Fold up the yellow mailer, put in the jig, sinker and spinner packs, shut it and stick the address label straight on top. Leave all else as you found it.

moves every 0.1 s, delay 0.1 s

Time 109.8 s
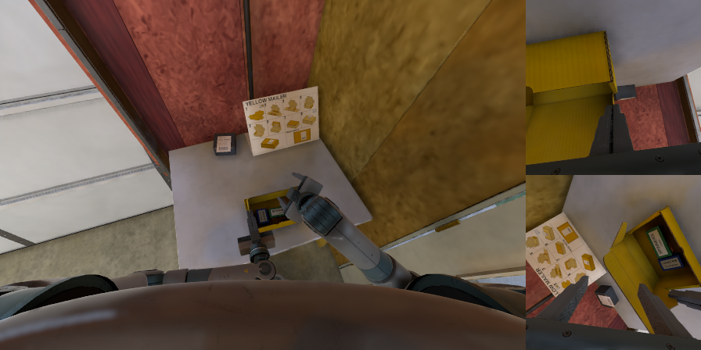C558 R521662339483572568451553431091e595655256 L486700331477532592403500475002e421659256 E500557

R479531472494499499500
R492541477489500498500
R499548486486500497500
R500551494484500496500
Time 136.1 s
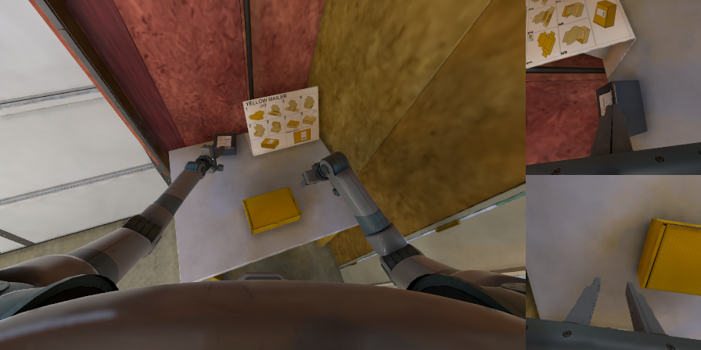C558 R552698365490595529405500469046e598650272 L447707423525546585503587451000e413645288 E500557

Le490490511
hold
Le493490511
L501499500
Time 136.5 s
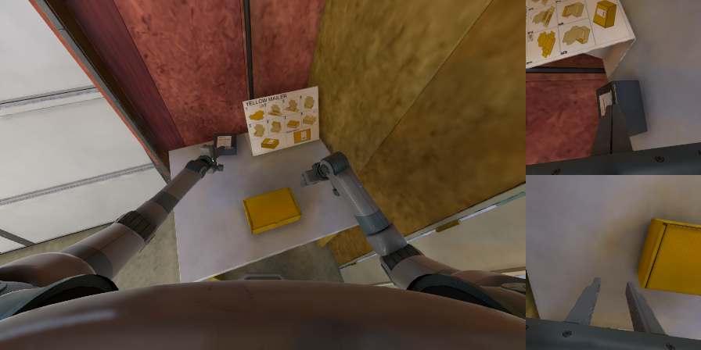C558 R552698365490595529405500469046e598650272 L446707423525547585503587451000e409643290 E500557

L501490498
L503478493e484497494
L506464485e479501484
L512459472
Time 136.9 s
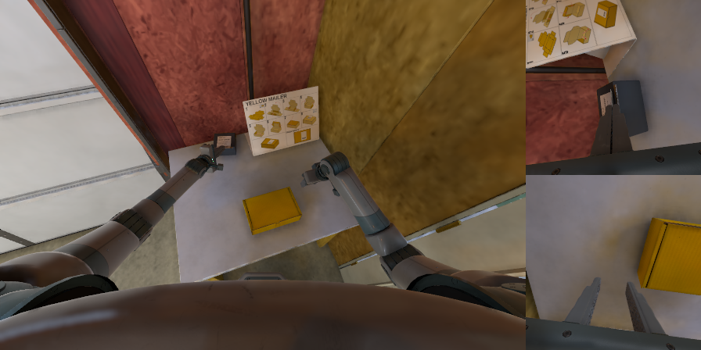C558 R552699364490595529405500469046e598650270 L447705422525547585504587450000e406641289 E500557

L519459461500499500500
L528468454500498500500
L535480451500497500500
L540490450500496500500e530529454
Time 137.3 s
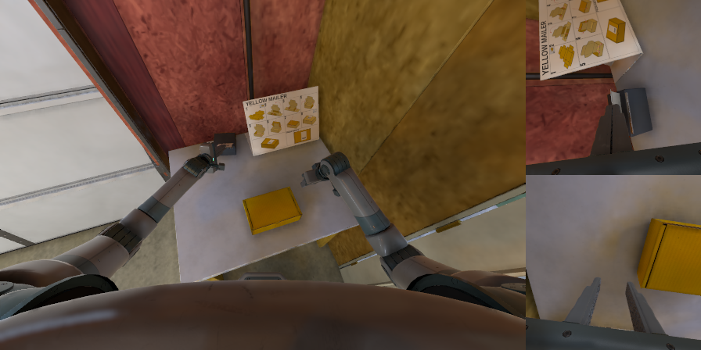C558 R552698364490595529405500469046e599650271 L452692412524548584504586450000e402645279 E500557

L542496450501495500500e538529453
L543498449501495500500e543527453
L544499448501494500500e547524452
L544498448500495500500e549521452
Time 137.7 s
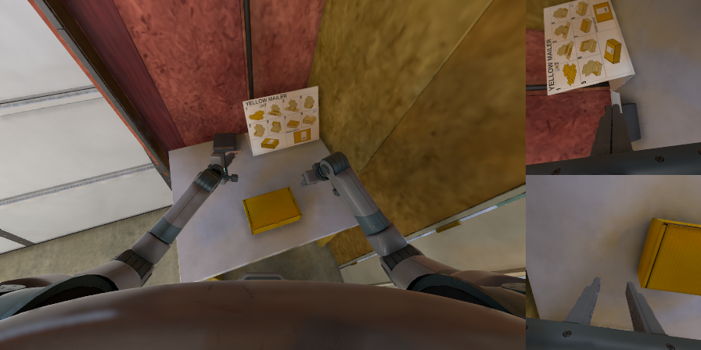C558 R552698364490595529405500469046e598650271 L466690396520548585506586450000e412654263 E500557

L544498449500495500500e551517452
L544498449500495500500e552513451
L544499449501495500500e553509450
L544499449501495500500e554505449
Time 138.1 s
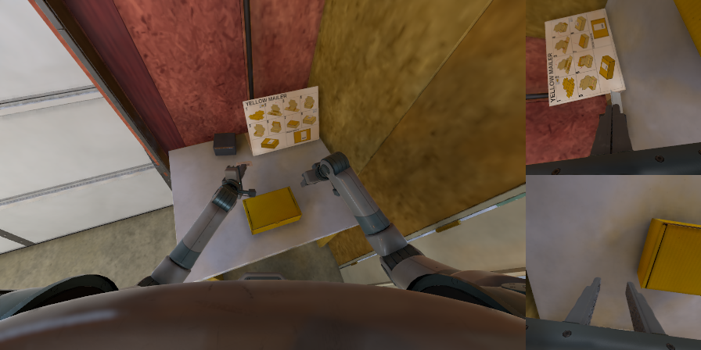C558 R552698364490595529405500469046e598650271 L481690379515548586509586450000e428661247 E500557

L543499448500495500500e555501449
L544499449500495500500e556497449
L544499448500495500500e550493452
L544499449500495500500e547490454
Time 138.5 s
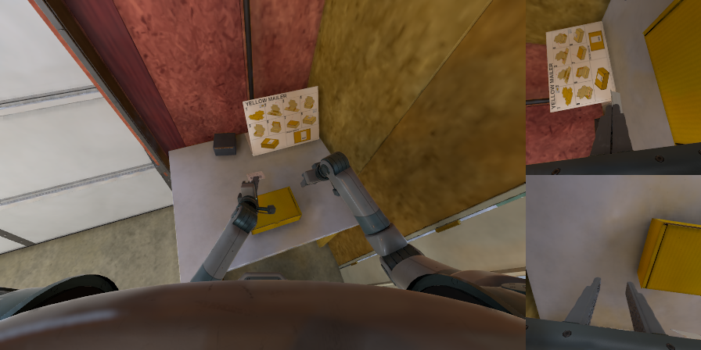C558 R552698364490595529405500469046e598650271 L495690363510548587512586451000e446662230 E500557

L543499449500495500500e539489459
L541499452500495499500e525491471
L534499459501496500500e511495484
L524498470501497500500e504497491
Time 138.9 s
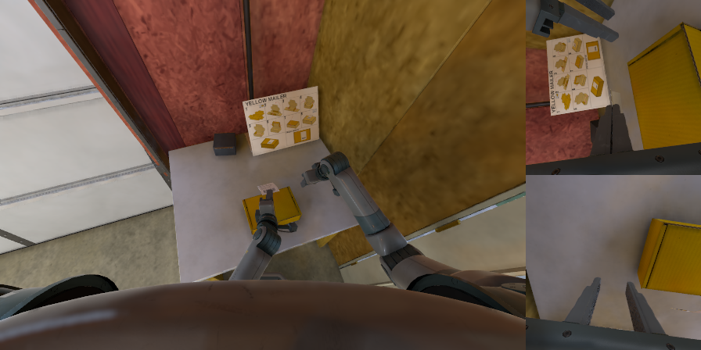C558 R551698365490595529405499469046e598650272 L510690347505548588514586452000e459658217 E500557

L513499482e503499496
Le502499498
hold
L500499499
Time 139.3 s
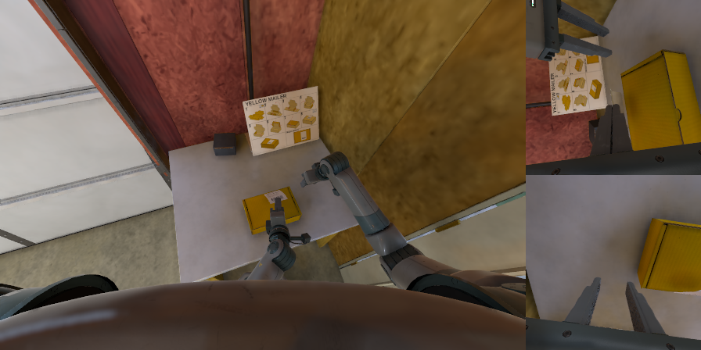C558 R551698365490595529405500469046e598650272 L516689339503547588516587453000e461658214 E500557

hold
L499500499
L499506499
R498499499 L499513498499500499500
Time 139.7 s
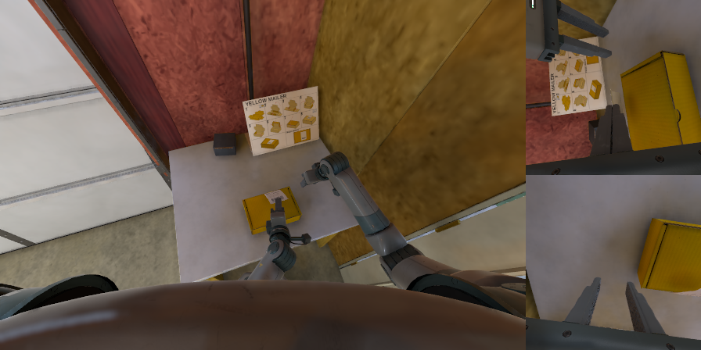C558 R551698365490595529405499469046e598650271 L517690339503547588516587453000e461658214 E500557

R490500497499500499500 L501519494498500499500
R479500495 L503522489497500498500e500500498
R463502491497500499500 L504523486496500498500e500499497
R451503488497499499500 L503524486495500498500e500500498
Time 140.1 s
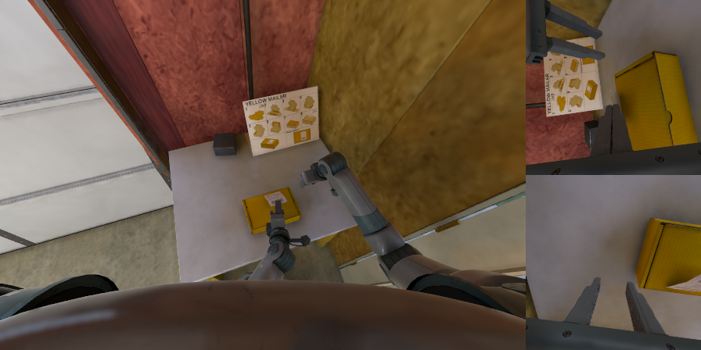C558 R549699364490595529405500469046e596651272 L517695338503549587516586451000e461657213 E500557

R442504485496499499500 L502523488495500498500e501500499
R440504485496499498500 L501522491495500499500e501500501
R439504485496500498500 L501520494496500499500
R440505485496500498500 L500516496497500499500
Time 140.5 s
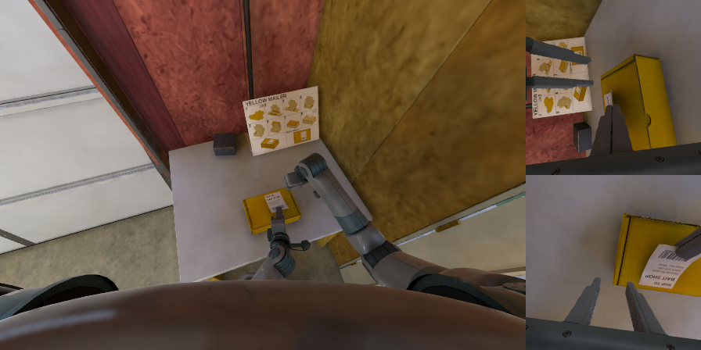C558 R532700360491596525405500468046e584653275 L518703334504553584518583447000e461657213 E500557

R447512487496500499500 L500511498498500499500
R457521489
R473525493498500500500
R486524495
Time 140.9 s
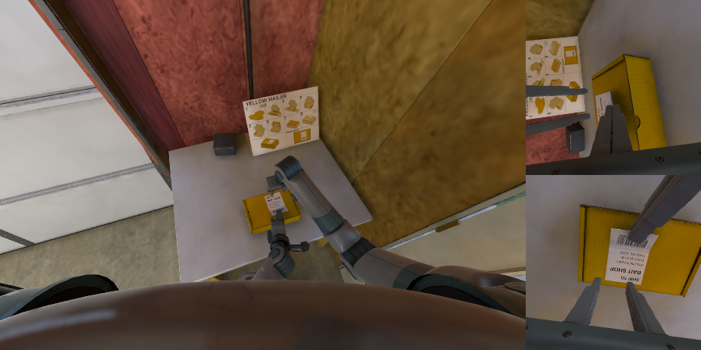C558 R515704356493598520405500468046e571655277 L519707333505556583519581445000e461657213 E500557

R496516498
hold
hold
R500502499
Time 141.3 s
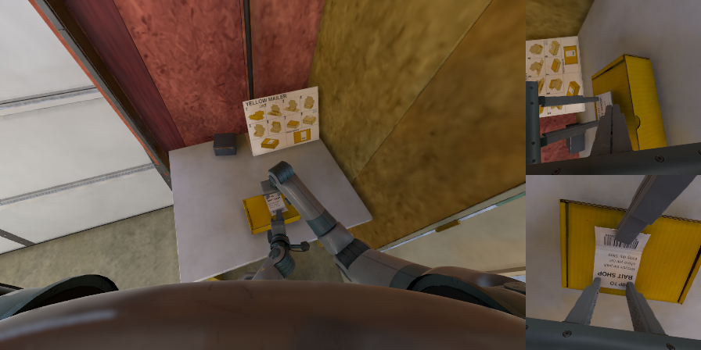C558 R511710355493598520405500468046e568656276 L519707334505556583519581445000e461657213 E500557

hold
hold
L500500500499500500510
L500500500499500500509
L500499500
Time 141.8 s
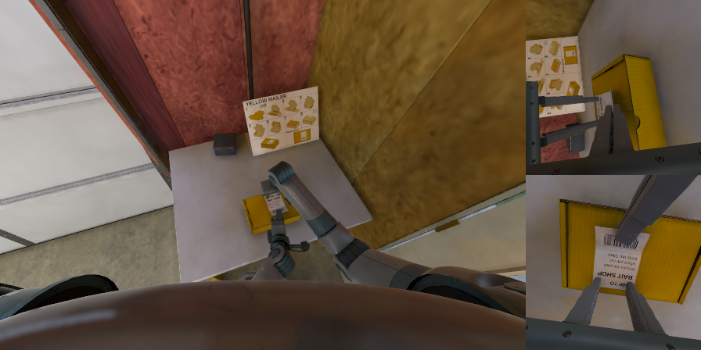C558 R511710355493598520405500468046e568656276 L519707334504556583519581444010e461657214 E500557

R500501499 L499497499
R500495499 L499492492
R501489496 L495487481
R506487481 L483484470498500499500e481496473
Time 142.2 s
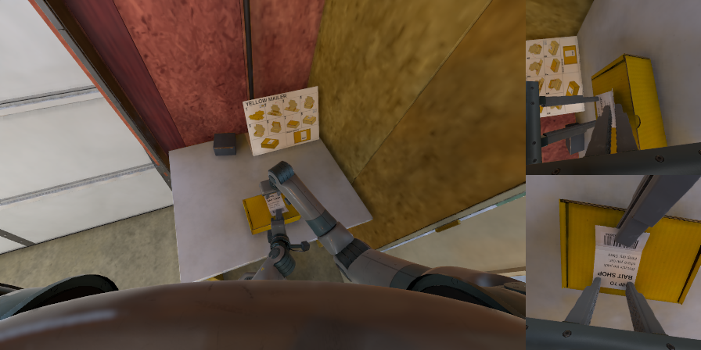C558 R511710355493598519405500468046e568656275 L519706332505556583519581444008e461657213 E500557

R511490465 L469484463495500498500e468495468
R510502465 L456485460493500497500e456495468
R506512477 L451487460492500497500e452493469
R502514491 L454491466492500497500
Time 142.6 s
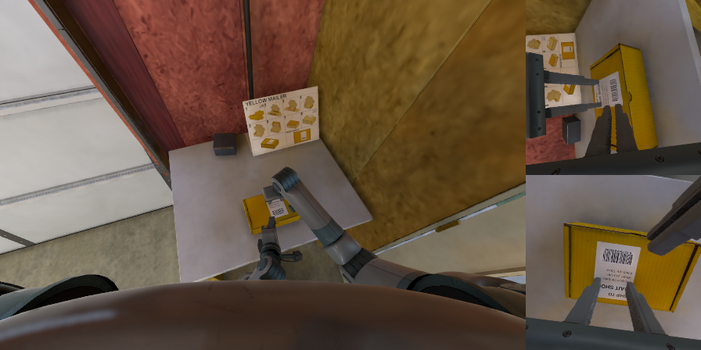C558 R514707346493598520405500468046e572657270 L509701321506561579521577439008e453656203 E500557

R500508498 L463493474493500498500
R500494500 L476496484
R501484496 L488497491
R506480481
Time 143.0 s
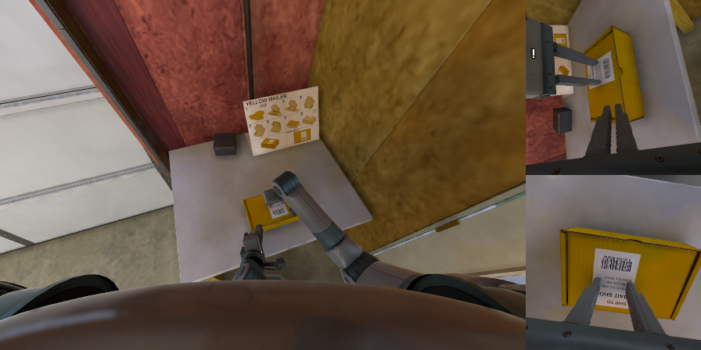C558 R515709345493598519405500468046e573658267 L498699313508566574522572434008e441653196 E500557

R511484465
R511499465
R507512477
R502518491
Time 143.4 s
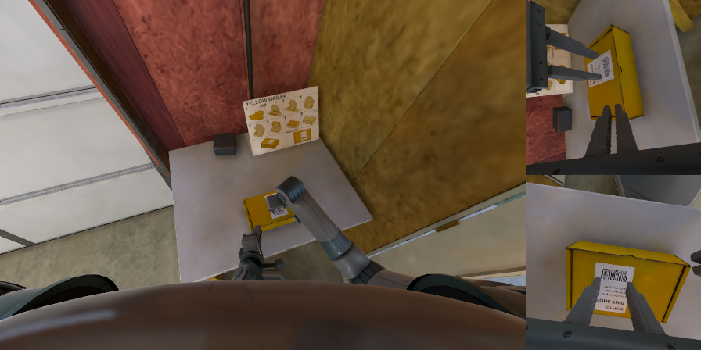C558 R518706336493598520405500468046e577659262 L497699312507566574522572434008e440653195 E500557

R500517498
R500511499
hold
hold
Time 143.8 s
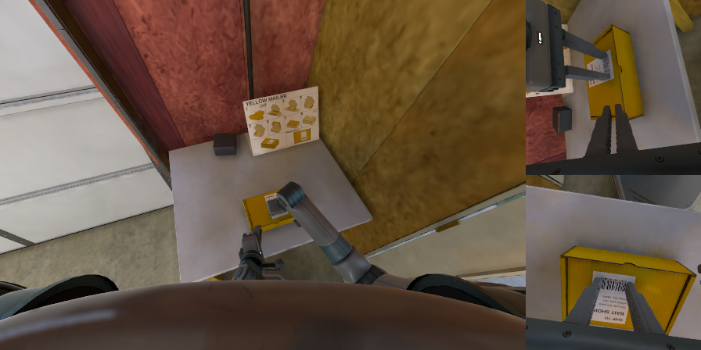C558 R518710335493598520405500468046e578659259 L497699312507566574522572434008e440653195 E500557

hold
R500488499502500501500 L492492497500500500540
R503475499504500501500 L484484494500500500540e483497495
R516462502508500502500 L477477492500500500527
